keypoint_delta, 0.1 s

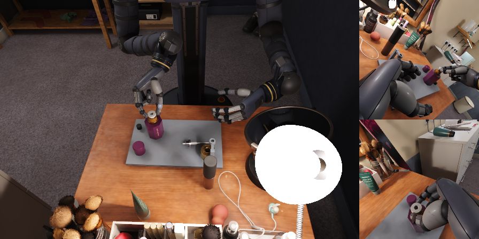R -116 557 477, 17 72 -67, -97 -2 -26, 12, tips 15 28 124, 15 65 125, 7 44 66, -10 41 59, -21 40 54. L 93 564 519, -92 22 31, 32 0 95, 68, tips 15 -6 125, 21 -88 125, 4 -88 125, -12 -89 122, -27 -89 109. Camera 674, -4 78 62, 100 5 0

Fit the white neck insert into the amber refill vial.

R500505500489500497511500503t500504499i501495499m500500500r500500500l500500500 L500500500498500496501500505t500500500i500500501m500500500r500500500l500499500
